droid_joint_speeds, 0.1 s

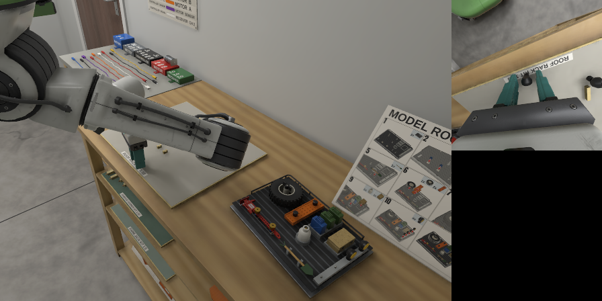R joints 33 64 -119 138 52 -92 124, 586 193 36, 0 0 -100, 21 98 0, 38. Torso joints 470. Base. Camera 269 -532 649, 55 58 -60, 74 -67 3

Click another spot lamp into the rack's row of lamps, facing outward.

[-0.04, 0.00, 0.00, -0.03, 0.02, -0.02, 0.01, 0.90, 0.000, 0.000, 0.000, 0.00]
